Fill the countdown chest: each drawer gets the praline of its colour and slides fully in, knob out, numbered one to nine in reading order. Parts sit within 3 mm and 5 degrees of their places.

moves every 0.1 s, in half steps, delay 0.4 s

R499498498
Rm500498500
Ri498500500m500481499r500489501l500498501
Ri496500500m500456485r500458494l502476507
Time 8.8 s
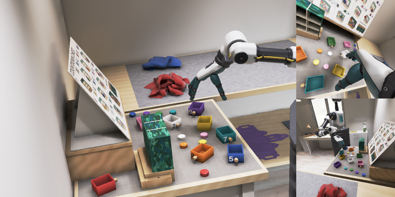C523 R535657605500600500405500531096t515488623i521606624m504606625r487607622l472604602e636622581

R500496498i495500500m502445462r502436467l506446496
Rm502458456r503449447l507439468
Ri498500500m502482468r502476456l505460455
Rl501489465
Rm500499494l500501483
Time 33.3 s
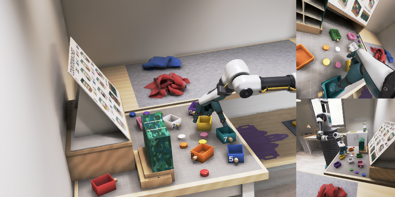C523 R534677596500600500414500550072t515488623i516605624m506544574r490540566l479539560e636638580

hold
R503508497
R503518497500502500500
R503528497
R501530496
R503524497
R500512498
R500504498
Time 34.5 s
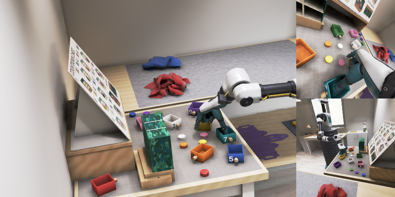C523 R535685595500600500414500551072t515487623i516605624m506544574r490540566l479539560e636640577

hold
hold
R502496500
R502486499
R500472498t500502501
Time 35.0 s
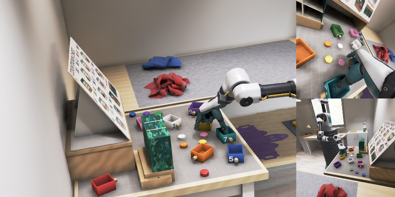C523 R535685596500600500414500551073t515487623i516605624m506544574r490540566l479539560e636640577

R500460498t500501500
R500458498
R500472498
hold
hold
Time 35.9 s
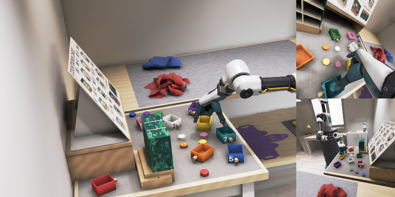C523 R535678596500600500414500551071t515488623i516605624m506544574r490540566l479539560e636638580

R503496497502496499500
R506494493505492497500t500503501
R509494488509486496500i500498501
R513492483514480495500t499505501i499495501
R515492481516476494500t500503501i500499500
R518492480518474492500t500507502i500495502m500500499r500500499l500500499
R518492480518474492500t500503500i500496500m500500501r500500501l501500500
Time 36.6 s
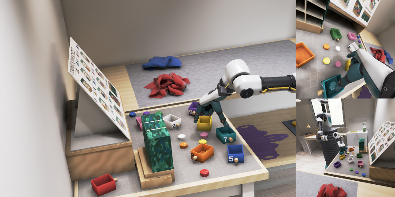C523 R536677595502600505411500545068t515490624i516604624m506544574r490540566l479539560e637638580

R518492480520474495500t500502501i500493502m500500499r500500499l500500499
R518492480520474495500t500500499i500496500m500500501r500500501l500500501
R518494478520474495500i500496500
R518492480519474497500i500498499
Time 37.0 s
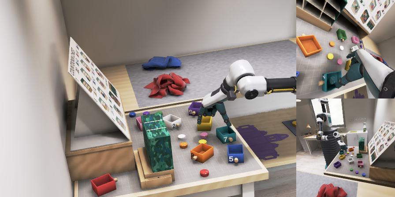C523 R539676592505598518404500528060t515496625i515597626m506544574r490540566l479539559e639640578

R518492480519474499500t500502499i500497499l501500500
R518494480519474499500t500505500i500497500
R518494480520474501500t500506500i500495500
R519494480520474501500t500506500i500496500
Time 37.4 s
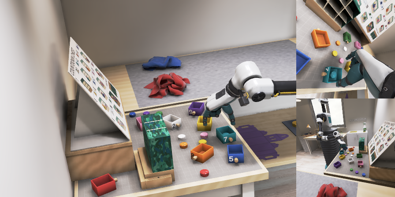C523 R543675588503594533400500509057t515496624i515593626m506544575r490540566l478539560e643642576

R519492480520474501500t500505500i500495500
R517492482518476502500t500506500
R517494482516478502500t500505500i500497500
R514496487512482503500i500497500m500500499r500500499l500500499
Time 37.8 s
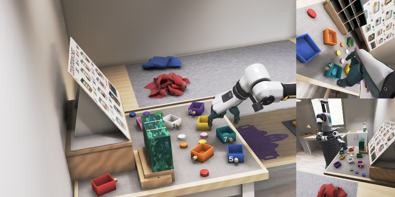C523 R546674585495589546400499491048t515503624i515588625m506544575r490540566l479539560e649644573

R508498492508488502500t500504500i500495500m500500497r500500497l500500498
R503496495506494501500t500502500i500497500m500500499r500500499l500500499
R501496496i500501500m500500501r500500501l500500501
Rl500500501
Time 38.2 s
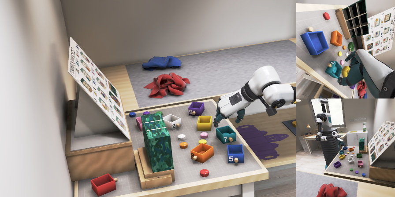C523 R549673583487584553403500477041t515508624i515584625m506544575r490540566l479539560e655645572

hold
hold
hold
hold
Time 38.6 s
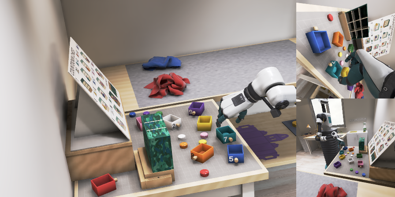C523 R549673582485582555403499475038t515510624i515583625m506544574r490540566l479539560e656645571

hold
R500514498
R501534496
R501552496500500498500
R501554496
R500542498
R500526498
R500510498
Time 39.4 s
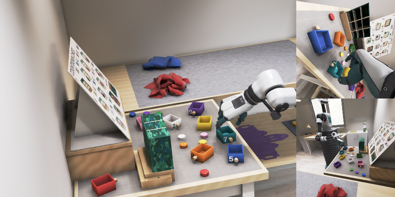C523 R549679582486583555403500475038t515510624i515584625m506544574r490540566l479539560e657646569

hold
hold
Rt500505500i500495500
hold
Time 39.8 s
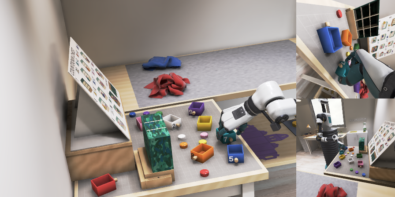C523 R549686582486583555403500475038t515510624i515584625m506544574r490540566l479539560e658647566

Ri500495500
Rt500504500i500495500
Ri500495500
Rt500499500i500499500
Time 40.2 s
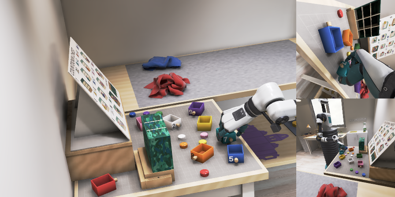C523 R549686582486583555403500475033t515514624i515580625m506544574r490540566l479539560e658647566

Rt500506499i500494499m500500499r500500499l500500499
Rt501513498i501488498m500500497r500500497l501500497
Rt501518497i501484497
Rm500500497r500500497
Rt501518497i502482497m500500497r500500497l501500497
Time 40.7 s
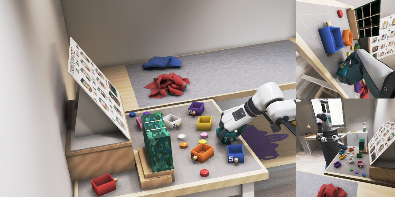C523 R549686582486583555403500475031t515515624i515577625m506544574r490540566l478539559e658647566

Rm500500497
Rm500500497r500500497
Rm500500497r500500497l500500498
R499492498
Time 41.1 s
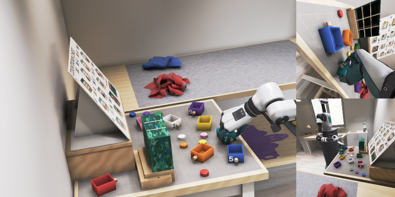C523 R549686582486583555403500475028t515517624i515576625m506544570r490540562l479539555e658647566

R499486498m500500497r500501497l500501498
R499468498
R499450496500498500500m500500497l500501499
R496440491500492500500
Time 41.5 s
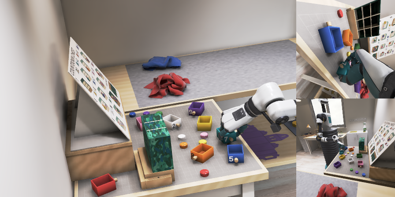C523 R549685582486583555403500475028t515517624i515575625m506544567r490540559l479539553e658647566

R492446482500486500500m500501498r499501499l500501499
R486460472502476500500
R480478464502468500500
R477490459502464500500r500502499l500501500
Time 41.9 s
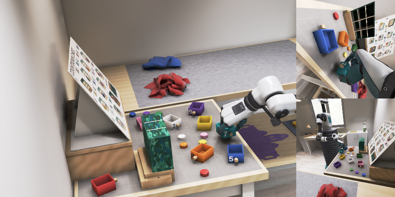C523 R549677581485583554404500473028t515517624i515575625m506544564r490541557l479540552e657646569

R478494457502462500500
R478494457501460502500
R477494459500460502500
R477494459500462502500
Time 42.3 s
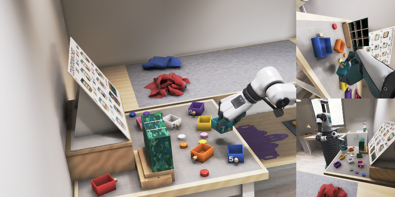C523 R545672575474582551411500454028t515517624i516575625m506545563r490542556l478541551e655646570

R477494459500462500500
R477494459502462500500
R477492461501462502500
R479494462500462502500
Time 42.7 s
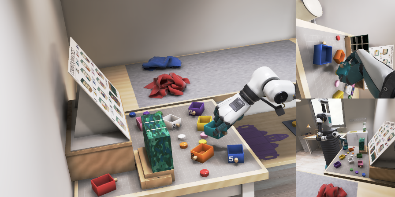C523 R539671566460581542428500431028t515517624i516575625m506545563r490543556l478542551e652645571

R479494462500462502500
R477494461500462500500
R477494459500462500500
R477494461500462502500
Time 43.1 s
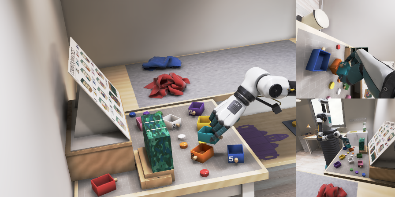C523 R534671558449580531449500414028t515517624i516575625m506545563r490543556l478542551e647644571

R477494459500462502500
R477494461500462502500
R478494464500464502500
R481494470500470502500
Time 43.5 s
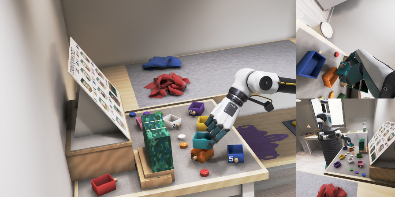C523 R529670549442580516473500404028t515517624i516575625m506545563r490543556l478542551e639643571

R487494476500478502500
R493494486500486500500
hold
hold
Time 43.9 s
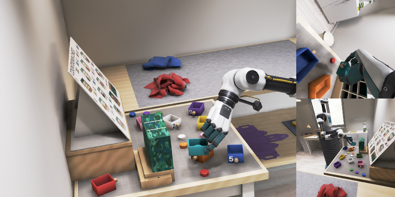C523 R524670542438579501498500400028t515517624i516575625m506545563r490543556l478542551e630642568

hold
hold
hold
R502498499
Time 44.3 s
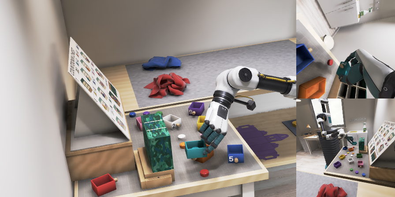C523 R523669540438579497504500400028t515517624i516575625m506545563r490543556l478542551e627641567

hold
hold
R502496499
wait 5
R493508494499504510500
R482520491499508518500
R474528489500510525500
R470524488500510525500
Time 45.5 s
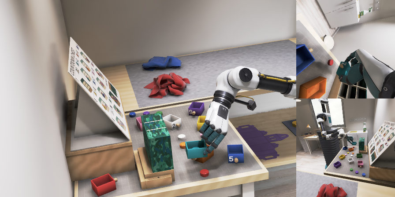C523 R523669540438579497504500400028t515517624i516575625m506545563r490543556l478542551e627641568

R474518489501508519500
R478510490501506513500
R481500493
R484498496
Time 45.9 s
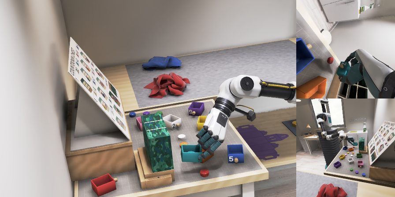C523 R517675539426568502497500400028t515517624i516575625m506545563r490543556l478542551e630644563

R489498495
R496504493
R498504491
R500504492
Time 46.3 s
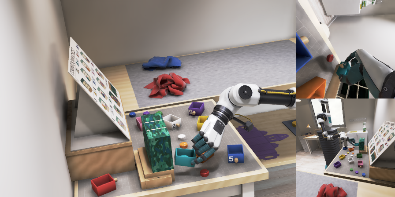C523 R513676538424565503495500400028t515517624i516575625m506545563r490543556l478542551e628644559

R500502494
R499498498
R494494499500498498500
R491490502500494492500
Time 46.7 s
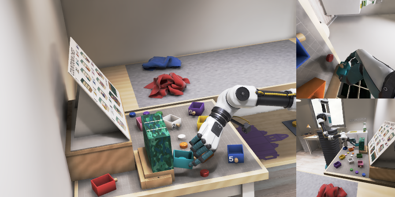C523 R512677537424565503495500400028t515517624i516575625m506545563r490543556l478542551e627645558

R488486505500490484500
R486480507501486480500
R479480509501482478500
R479482509501482478500
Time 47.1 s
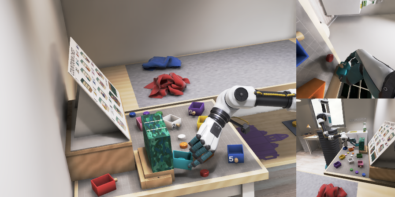C523 R511677537425567502497500400028t516517624i516575625m506545563r490543556l478542551e625644557

R486484507501486486500
hold
hold
hold
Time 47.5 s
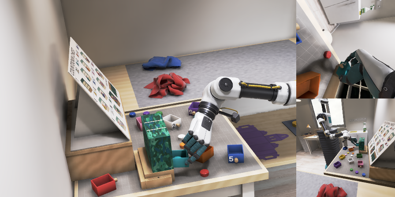C523 R507674538438578494510500400028t515517624i516575625m506545563r490543556l478542551e612637558

hold
R497498497500498498500
R490496498499498496500
R484496496499498498500
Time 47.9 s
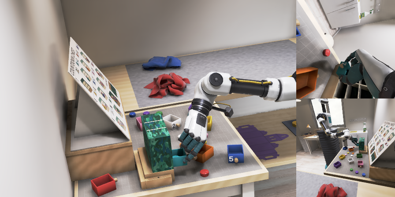C523 R507674539438578493511500401028t515517624i516575625m506545563r490543556l478542551e610635559

R483496496
R481496493
R483494494t500514498i501487498
R491494496t500505500i500496500
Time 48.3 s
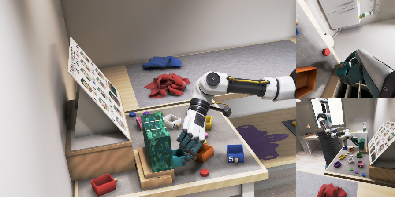C523 R505674538440580492512499401028t515517624i516575625m506545563r490543556l478542551e607633557

R499496498t500499500i500501500
Rt500497500i500503500
Rt500495500i500504500
Rt500494500i500506500m500499505r500498504l501498503
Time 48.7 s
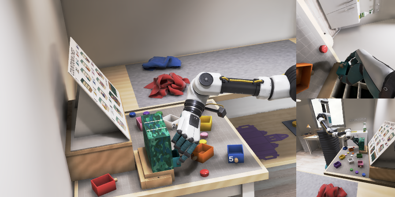C523 R501674538440579492513499401029t515516624i515576626m506545563r490543556l478542551e603631556

Rt500496500m500499506r500499504l500499503
Rt500499500i500502500m500500506r500498507l500499504
R504496499m500500506r500500504l500499502
R518496501m500500506r500500504l501498504
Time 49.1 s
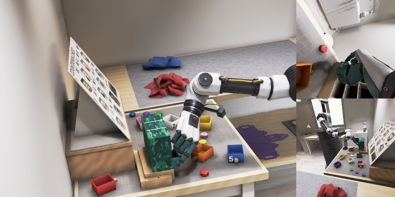C523 R501674538440579492513499401037t515511624i515582626m506544565r490542558l478541553e603631556

R534496502r500500502
R542496504r500500502l501499503
R540496506t500501500r500499502l500500502
R525498506t500506500i500495500m500500499r500499501
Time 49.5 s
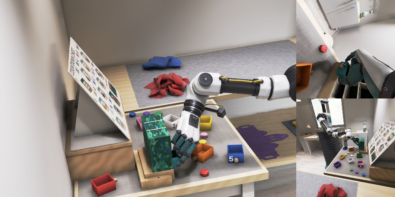C523 R502674538440579492513499401038t515510624i515583626m506544572r490541563l478540556e604632556

R511498507500500498500t500504500i500496500m500500501r500499501
R499498510501498496500t500505500i500496500m500499500
R499498514501498496500t500503500i500497500m500500501
R500498515501500496500t500504500i500495499m500500499
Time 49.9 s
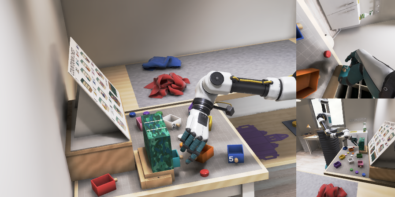C523 R510674539440579492512499401034t515513624i515580626m506544574r490540566l478539559e611636560

R500498515501500496500i500496500m500501500
R500498515t500503500i500496500m500500499
R499496512501498496500t500508499i500491499m500500498r500501498l501501498
R498496510t500502500i500497500m500500501r500501500l501500500
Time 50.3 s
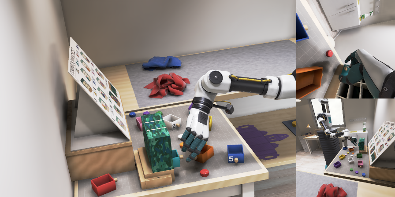C523 R509674542442581492513500401028t515517624i515576626m506544574r490540566l478539559e610634561

R496496507t500508499i500492499m500500499r500500499l500500499
R495498505t500498500i500503500m500500502r500500501l500500501
R492496500m500500501l500500501
R490496498r500500501
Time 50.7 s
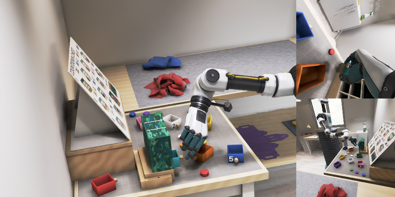C523 R509675545444582492514500401019t515523624i515570625m506544573r490541565l479539559e608632562

R490496498
R490496498
R490496498
R490496498
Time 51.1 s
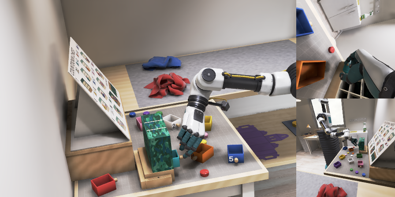C523 R507675545444583492514500401021t515521624i515572625m506544574r490541566l479539559e606631562

R491496496
R491496496
R493496496
R493494496
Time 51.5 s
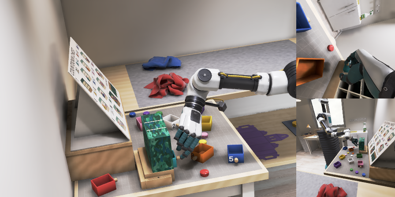C523 R504675545444582492514500401022t515521624i515572625m506544574r490540566l479539560e603629560

R495496495
hold
Ri499501501
hold
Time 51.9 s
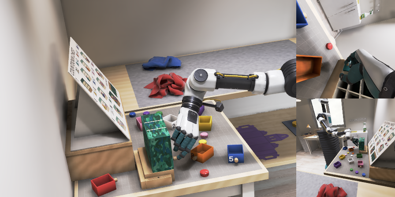C523 R502675545444582492514500401022t515521624i515572625m506544574r490540566l479539560e600628559

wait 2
R508494500
R518490502500502498500
R529486507501504496500
R532482510501508496500
R527482517502518492500
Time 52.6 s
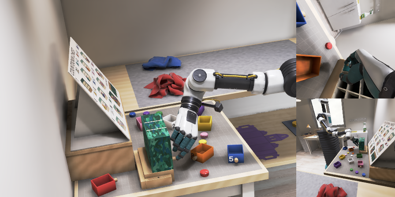C523 R502675545444582492514500401022t515521624i515572626m506544574r490540566l479539560e600628559

R515482522501526488500
R506480526500530485500
R501482527500532485500
R501484529500534485500
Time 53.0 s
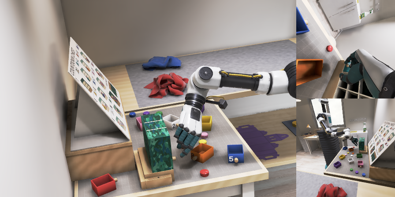C523 R507672547447584496507500400022t515521624i515573626m506544574r490540566l479539560e607632563

R501488529498534485500
R501490529498534485500
R500494531496534484500
R500494531496534484500
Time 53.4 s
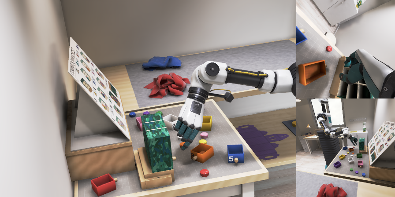C523 R508669554456590507485500401022t515521624i515573626m506544574r490540566l479539560e608632565

R500494531493534486500
R498494531493534486500
R500496531493534486500
R500496531493532488500
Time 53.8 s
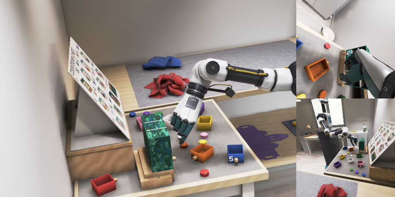C523 R508669560468594512464500407022t515521624i515573626m506544574r490540566l479539560e608631566

R500496531491532487500
R500498533491534487500
R500500533490534489500
R500504533488534491500
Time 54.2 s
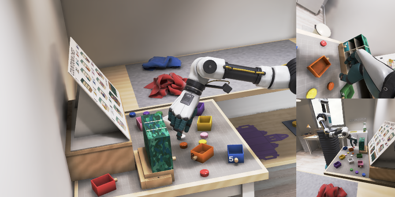C523 R508669566481597514443500418022t515521624i515573626m506544574r490540566l479539560e607629568

R502506533488534491500
R502508532488532491500
R501508529489528493500
R501506521493522496500
